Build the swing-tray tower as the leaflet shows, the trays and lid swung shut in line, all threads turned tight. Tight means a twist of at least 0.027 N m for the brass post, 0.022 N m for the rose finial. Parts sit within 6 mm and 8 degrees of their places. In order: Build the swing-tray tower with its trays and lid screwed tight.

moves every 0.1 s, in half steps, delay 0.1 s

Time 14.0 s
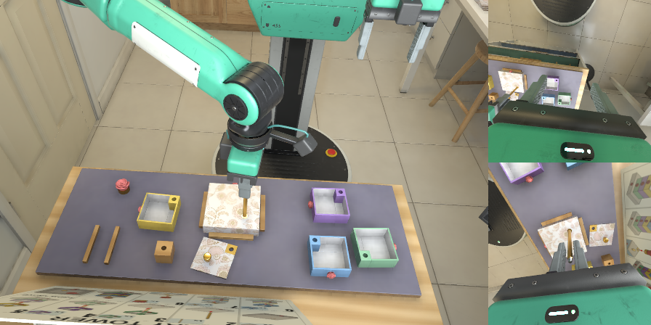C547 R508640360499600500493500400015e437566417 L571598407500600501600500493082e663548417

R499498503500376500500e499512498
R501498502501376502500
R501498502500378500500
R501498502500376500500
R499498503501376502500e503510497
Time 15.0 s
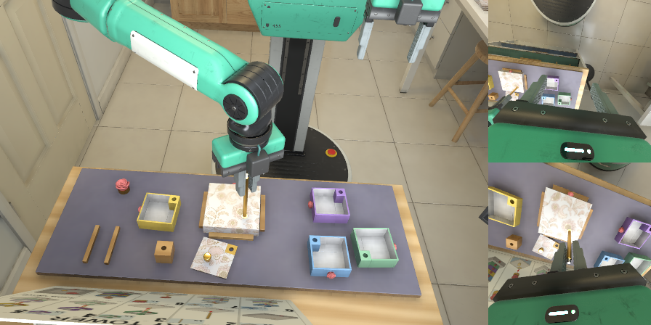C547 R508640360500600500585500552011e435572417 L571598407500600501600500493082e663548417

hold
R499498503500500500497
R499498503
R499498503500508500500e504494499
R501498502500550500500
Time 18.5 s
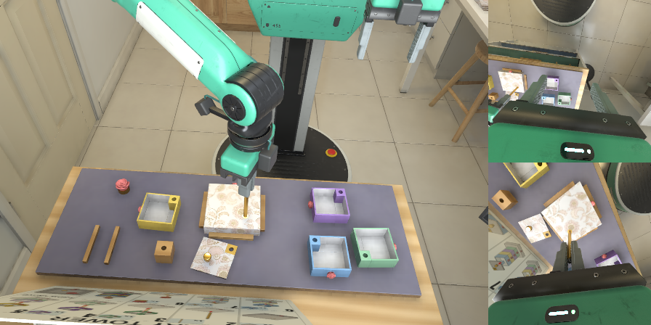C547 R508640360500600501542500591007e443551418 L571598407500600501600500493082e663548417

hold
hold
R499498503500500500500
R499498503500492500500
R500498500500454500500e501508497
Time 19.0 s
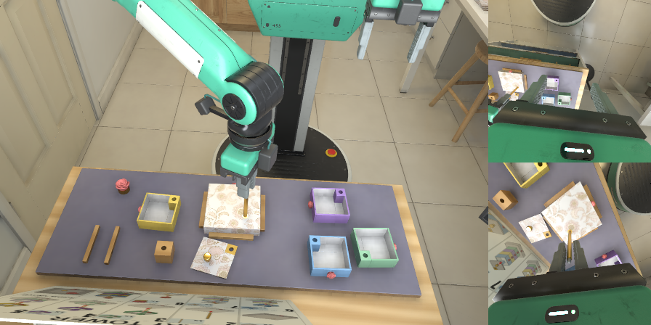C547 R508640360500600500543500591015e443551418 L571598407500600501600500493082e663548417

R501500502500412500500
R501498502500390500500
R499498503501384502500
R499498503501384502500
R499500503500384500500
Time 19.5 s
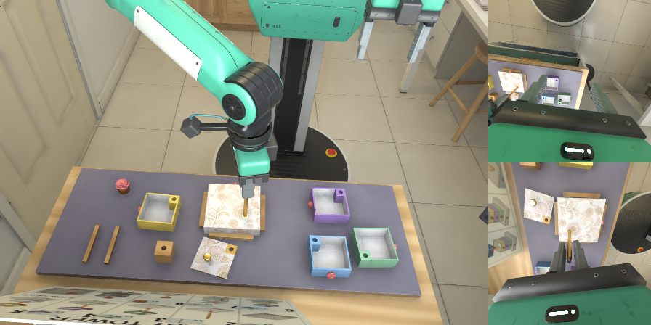C547 R508640360499600501461499592015e440556417 L571598407500600501600500493082e663549417

R501498502500386500500e495516498
R501498502500386500500
R501498502498384501500
R499500503500384500500
R499498503500384500500
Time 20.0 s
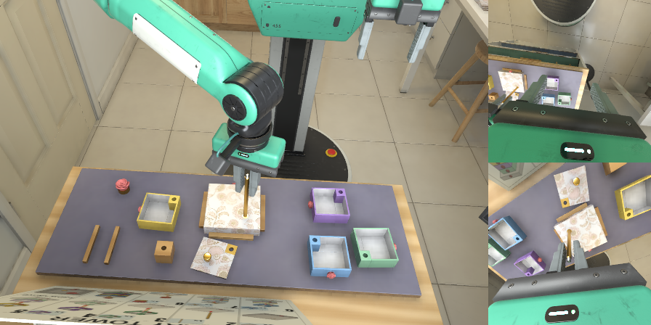C547 R508640360500600500401500513015e438561417 L571598407500600501600500493082e663548417

R500498500500384500500e499516496
R501498502498384501500
R501498502498384501500
R499498503501384502500
R499498503501386502500
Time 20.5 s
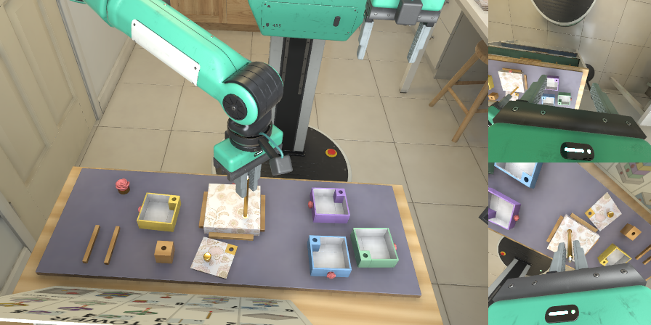C547 R508640360500600500439500421015e437565417 L571598407500600501600500493082e663548417

R501500502500386500500e501512497
R501498502500384500500
R501496502500384500500
R501498502501386502500
R499500503501386502500e501510497
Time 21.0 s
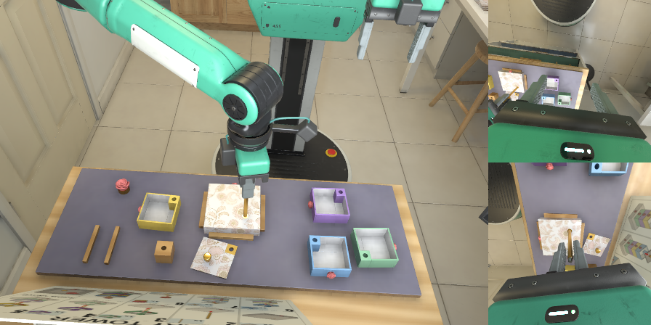C547 R508640360500600500537500407015e436568417 L571598407500600501600500493082e663549417

R501498502500384500500
R499498503500384500500
R499500503501384502500
R498498501501384502500
R501498502500384500500e505506496
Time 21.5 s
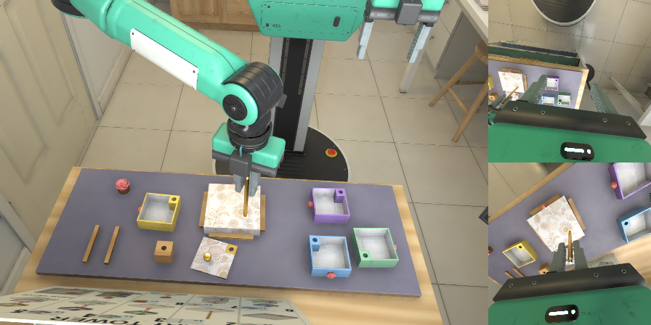C547 R508640360499600500599501485015e436571417 L571598407500600501600500493082e663548417

R501498502500384500500
R501498502500392500496
R499498503500432500500
R499498503500474500500
R499498503498496501497
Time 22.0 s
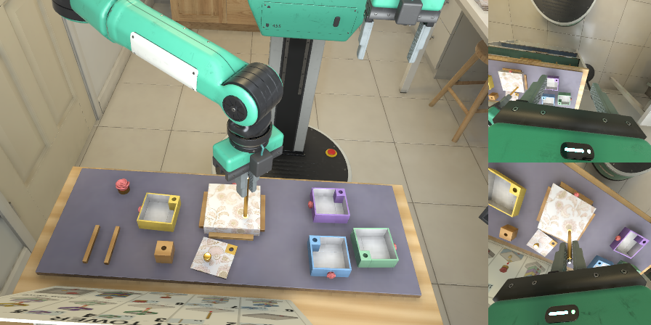C547 R508640360500600500578500562011e435572417 L571598407500600501600500493082e663548417

hold
R501498502500500500497
hold
hold
R499498503500508500500
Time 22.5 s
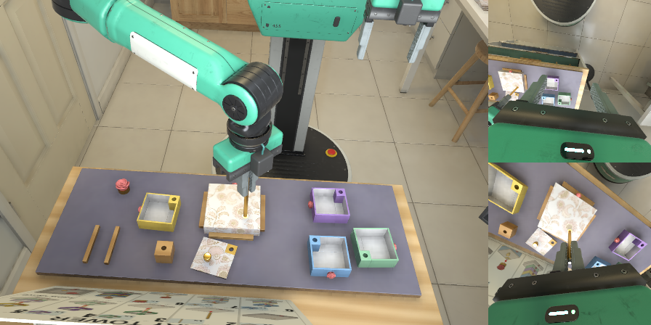C547 R508640360500600500578500563007e435572417 L571598407500600501600500493082e663548417

R499498503500550500500
R499498503500596500500
R501498502500620500500e508490497
R500500500500624500500
R498500501500624500500
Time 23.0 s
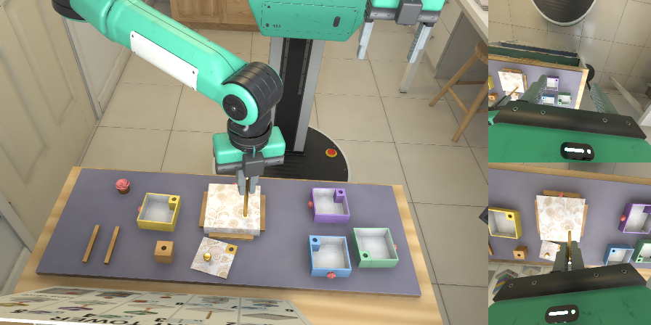C547 R508640360500600500599500511007e435571417 L571598407500600501600500493082e663548417

R498500501500624500500e508490497
R498500501500626500500
R499500503499624498500
R497500503499624498500
R497500503500624500500e504486501
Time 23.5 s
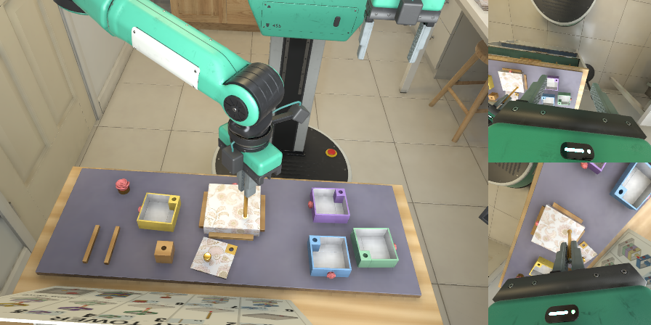C547 R508640360500600500554500416007e436568417 L571598407500600501600500493082e663548417

R499500503500624500500
R499500504500626500500
R499500504499626498500
R499500503497624499500e504488501
R499500503498624501500
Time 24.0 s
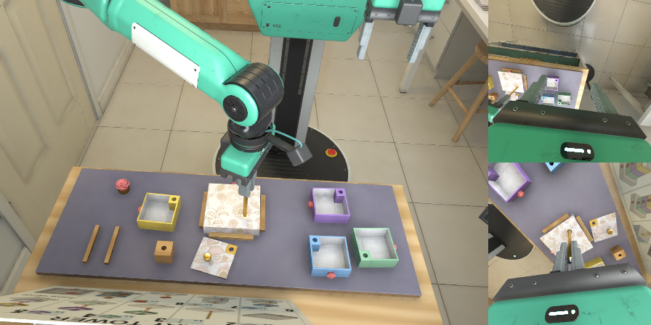C547 R508640360500600500438500421007e437564417 L571598407500600501600500493082e663548417

R499500503500624500500
R499500503499624498500e508486499
R499500504499624498500
R499500504498626501500
R499500504500626500500
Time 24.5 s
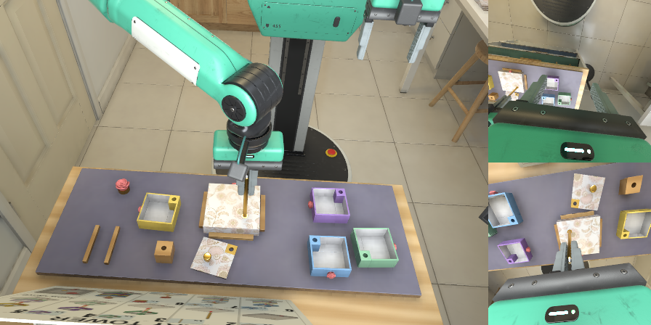C547 R508640360500600500401500510007e438561417 L571598407500600501600500493082e663548417

R499500503500624500500e512484498
R501500502500624500500
R501500504498624501500
R501500504498624501500e515476501
R499500503500624500500
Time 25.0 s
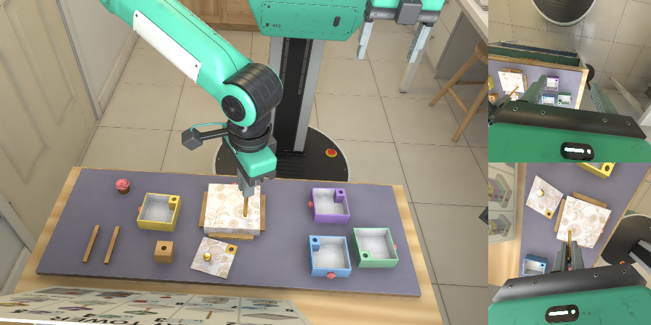C547 R508640360500600500477500597007e441555418 L571598407500600501600500493082e663548417

R499500503500616500500
R501500502498576501500
R501500502498530501500
hold
hold
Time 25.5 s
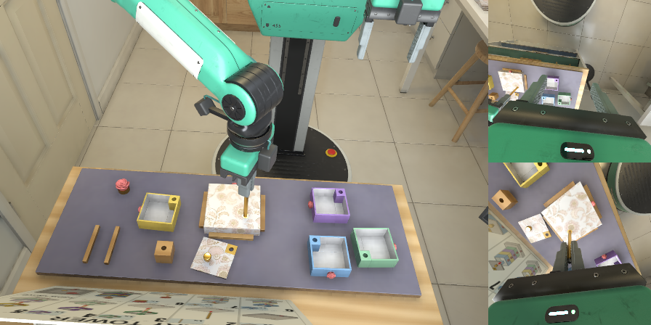C547 R508640360500600500543500590007e443551418 L571598407500600501600500493082e663548417

R499500503500498500508
hold
R500498500
hold
R501496502498492501500
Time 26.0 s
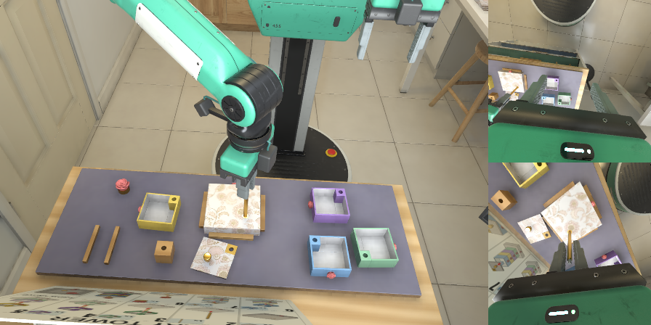C547 R508641360500600501542499591015e443552418 L571598407500600501600500493082e663548417

R499498503498452501500
R499498503500408500500
R499500503501384502500
R501498502500382500500e494522496
R501498502500380500500
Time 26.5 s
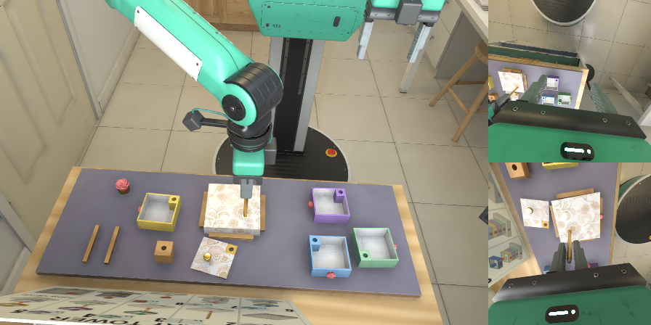C547 R508640360500600500489500599015e441555417 L571598407500600501600500493082e663548417

R500498500500380500500
R499500503499380503500
R499498503498380501500
R499498503500382500500e497516497
R499500503501380502500
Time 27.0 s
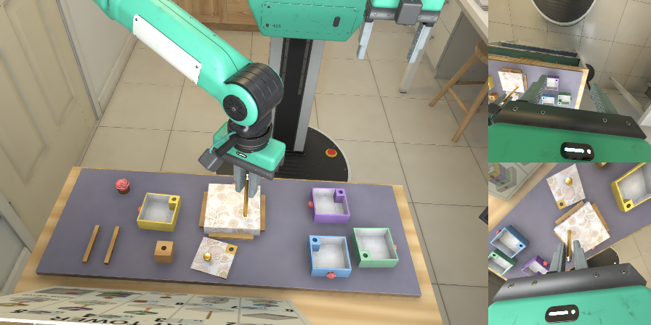C547 R508640360500600500407500537015e439560417 L571598407500600501600500493082e663548417

R501498502501380502500
R501498502500388500496
R498498501500428500500
R499498503500470500497
R501498502
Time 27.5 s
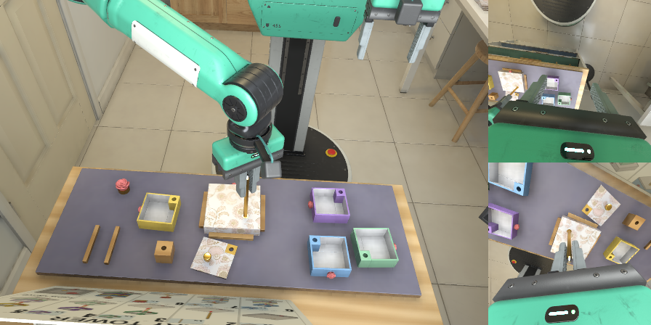C547 R508641360500600500416500446011e437564417 L571598407500600501600500493082e663548417

R501498502500500500497
hold
R501498502500510500500
R501498502500550500500e508494497
R501498502497592499500
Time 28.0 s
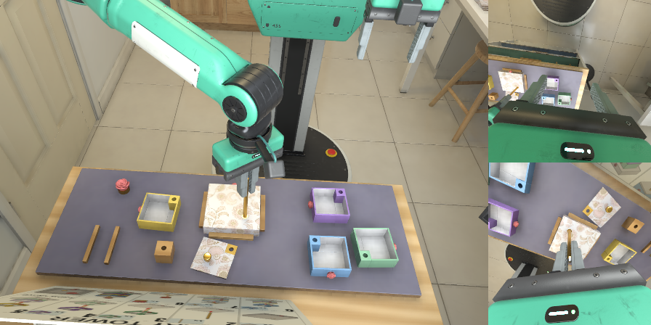C547 R508641360500600501414500449007e438564417 L571598407500600501600500493082e663548417

R499498504497614499500
R499498503500618500500e512484498
R499498503500618500500
R500498500498620501500
R499498503498620501500
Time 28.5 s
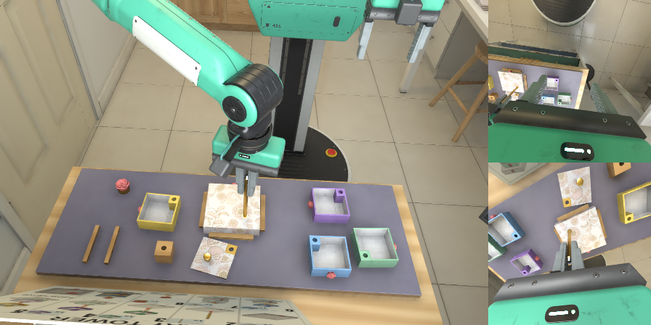C547 R508641360500600501407500537007e439560417 L571598407500600501600500493082e663548417

R499498503499620498500e513480500
R501498502499620498500
R499498503500620500500
R499498503500620500500
R498498501498612501500
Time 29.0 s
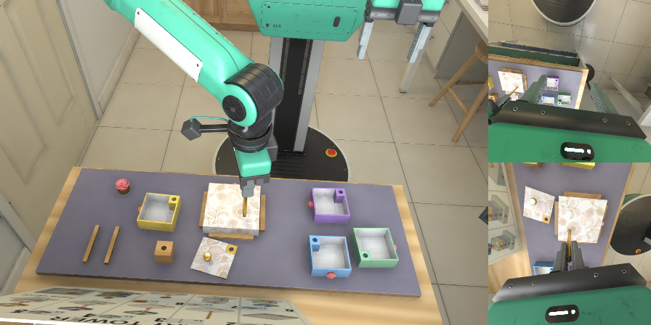C547 R508641360500600500489499599007e441554417 L571598407500600501600500493082e663548417

R499498503500572500500
R499498503499528498527
hold
hold
hold
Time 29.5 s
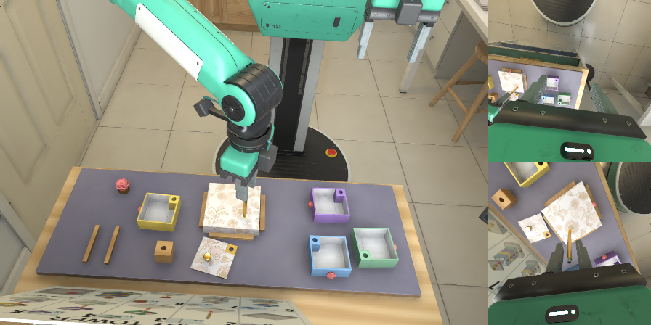C547 R508641360500600500541500591034e442552418 L571598407500600501600500493082e663548417

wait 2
R501484502500500500540
R503472501500500500540
R513472500501498502539
R528484496501494502500
R558500490501488502500
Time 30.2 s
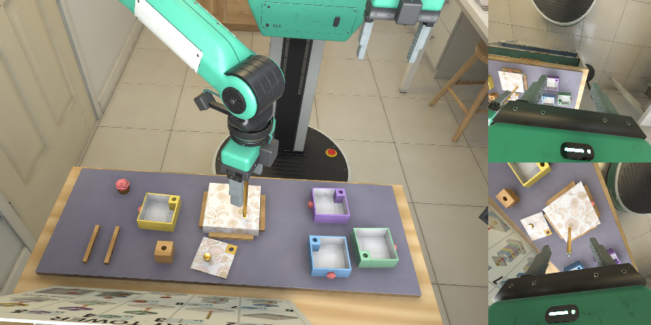C547 R510636360499600501540500591082e445550417 L571598407500600501600500493082e663548417

R581512484501482504500
R601524481500478506500
R613528477500476506500
R617534478500476506500
R615534476499476504500
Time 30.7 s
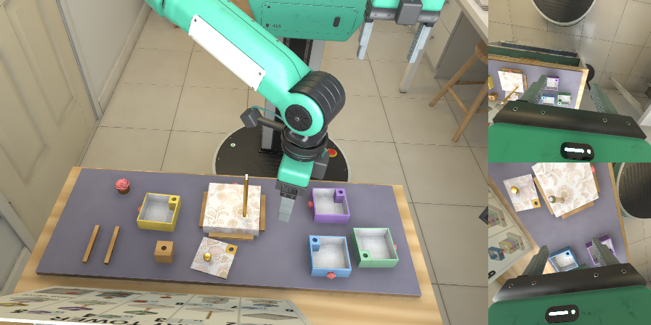C547 R530641355496600501526500597082e464555409 L571598407500600501600500493082e663548417

R613534477499476504500
R611534478499478504500
R603534480499478504500
R589530481498480505500
R565520486497486503500
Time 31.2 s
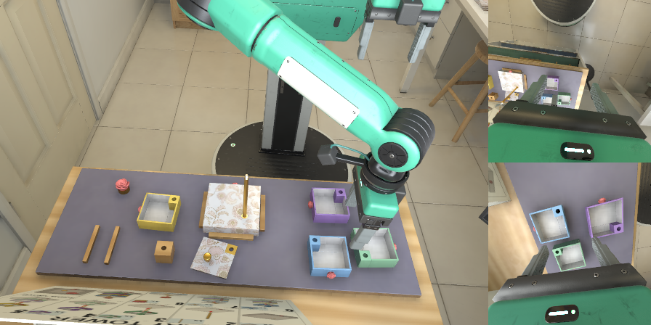C547 R562651348490600501503499600082e501571405 L571598407500600501600500493082e663548417

R540512492498492501500
R516504497
hold
hold
hold
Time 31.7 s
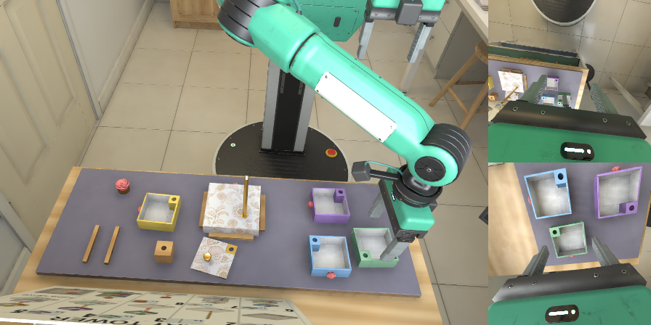C547 R570653346489599500498499600082e508575406 L571598407500600501600500493082e663548417

hold
hold
R496498501
R494498502
hold
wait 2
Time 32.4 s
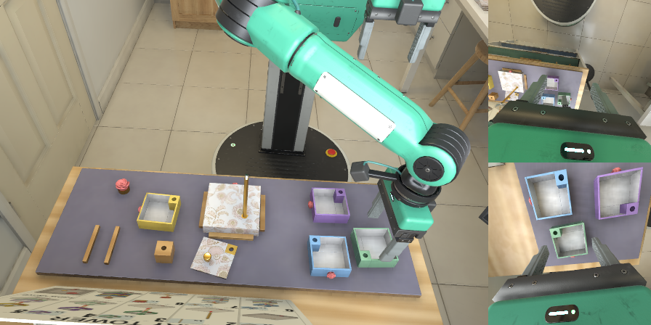C547 R569654346489599500498500600082e508575406 L571598407500600501600500493082e663548417

R499508503500498500497
R497520503
R497536503
R496542501
R498538501
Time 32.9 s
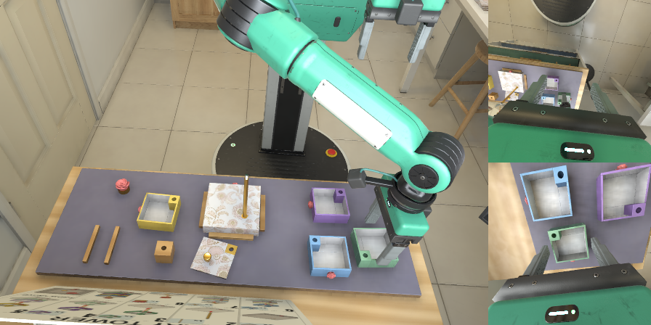C547 R569660346489599500497499600079e509579406 L571598407500600501600500493082e663548417

R498524501
R499510504
hold
hold
R499498503497500499497
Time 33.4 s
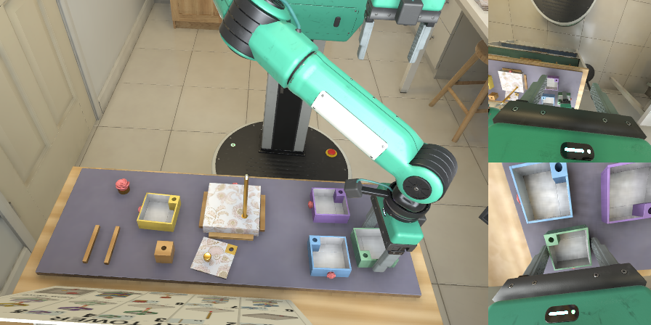C547 R569664346489599500497500600079e509581406 L571598407500600501600500493082e663548417

R499498503497500499496
hold
R496496501500500500497
hold
R499498503500500500497
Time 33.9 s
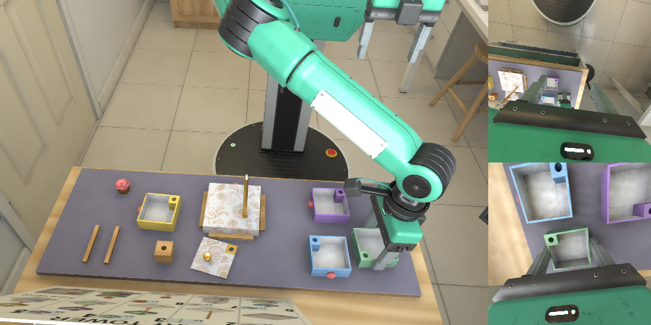C547 R569664346489599499497500600072e509581406 L571598407500600501600500493082e663548417

R499498503
hold
R497498503500500500497
hold
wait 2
R499482503
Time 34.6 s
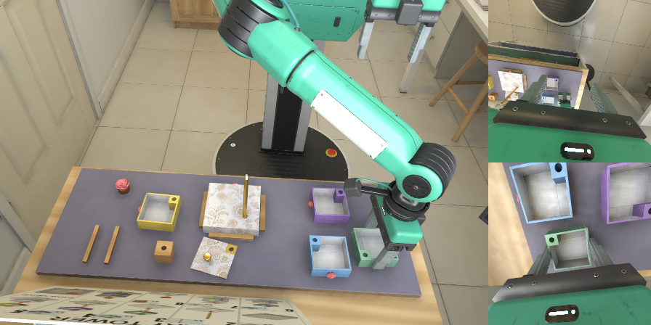C547 R569664346489599499497500600068e509581406 L571598407500600501600500493082e663548417

R497464503500498500500
R491432505500496500500
R482410509501490502500e479440501
R467394514501480502500
R450394522501470502500
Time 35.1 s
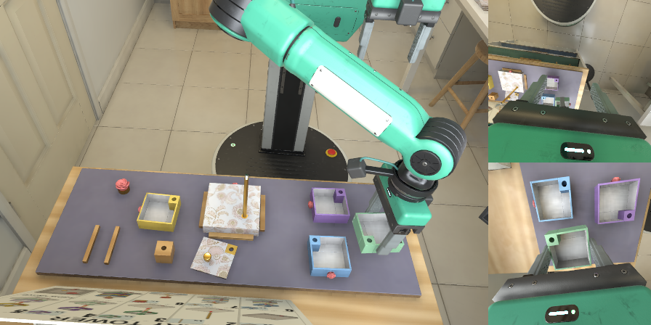C547 R566646347489599498489500599068e503568406 L571598407500600501600500493082e663548417

R429404527499460504500
R418422531499450504500
R408442535500444506500
R405456536498440507500
R401468539498438505500
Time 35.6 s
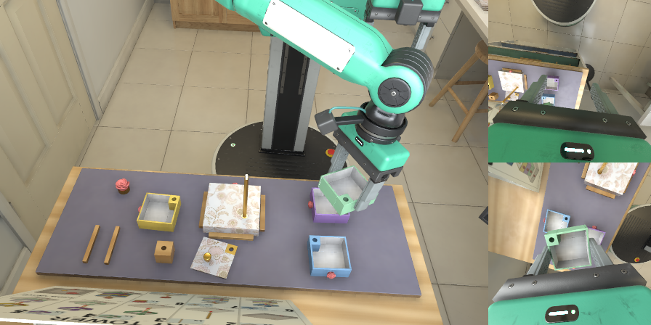C547 R548629354487599492452500588068e483552408 L571598407500600501600500493082e663548417

R400478540498438505500
R399484538498438505500
R401488537496438506500
R401490537495436504500e386492544
R403490538495438504500e388498550
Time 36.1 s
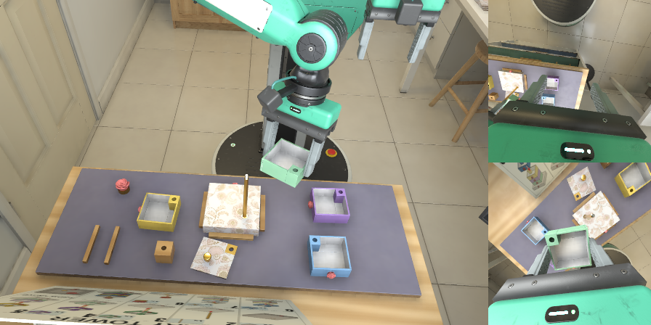C547 R520624364491598481410500543068e447544419 L571598407500600501600500493082e663549417

R409494536497444503500e395506552
R422500532496450501500
R444506522498464501500
R467510514498478501500
R486506507
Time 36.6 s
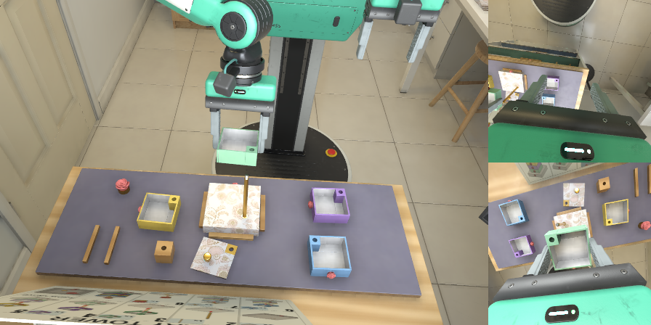C547 R503624371499597476400500507068e427546430 L571598407500600501600500493082e663548417

R497502503
R501498502501500502500
hold
R501498502500500500500
R500498500
R499500492
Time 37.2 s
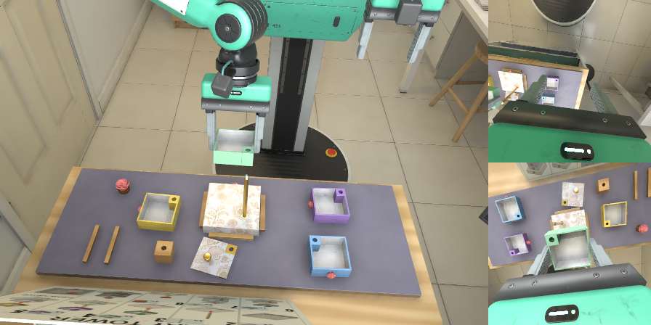C547 R502625371498597476400499504068e425547431 L571598407500600501600500493082e663548417

R500502481500498500500
R501506478
R500506481
R500508489
R499510496
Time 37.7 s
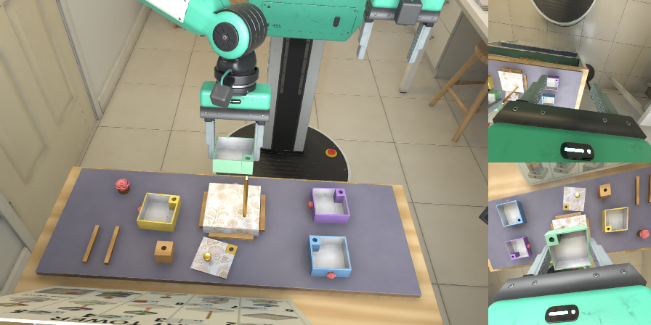C547 R502626367499597476400500504068e427549429 L571598407500600501600500493082e663548417

R500510500
R498510501
R501508502504500499500
R501506502508500499500
R500508500517500500500
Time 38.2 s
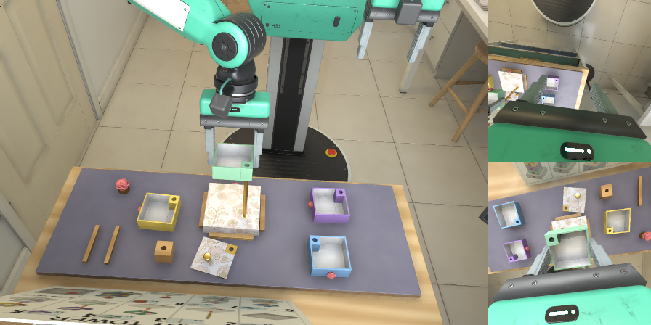C547 R502629366499597477400500504068e427551428 L571598407500600501600500493082e663548417

R500510500523500500500
R500506500516500498500
hold
hold
hold
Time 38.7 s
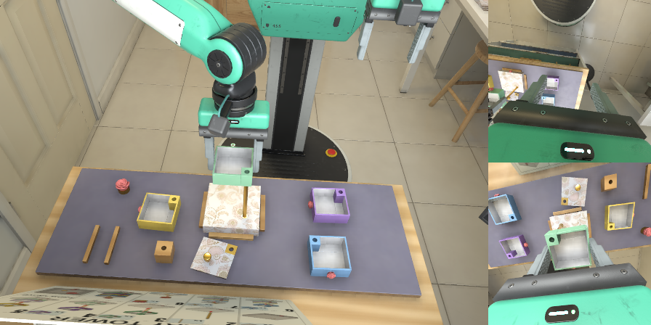C547 R502631366500599489400500504068e429553425 L571598407500600501600500493082e663548417

hold
hold
R503500501
R503500501
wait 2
R501522502e506506494
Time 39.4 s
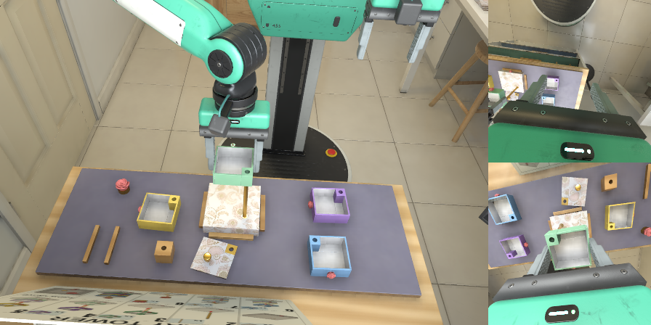C547 R502631366500599489400500504068e429553425 L571598407500600501600500493082e663548417

R501546502
R501560502
R500558500
R501558502
R501558502
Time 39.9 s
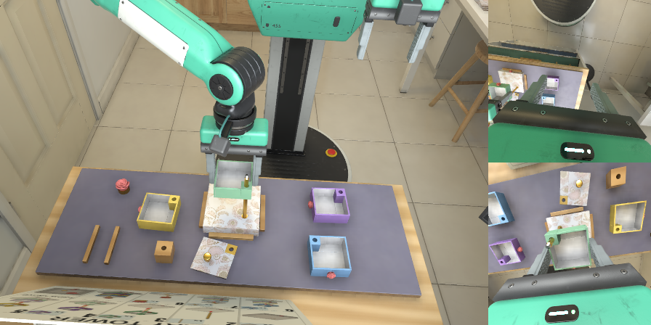C547 R502643366500599489400500504069e430559422 L571598407500600501600500493082e663548417

R501560502
R501554502
R501538502
R501520502
R498506501
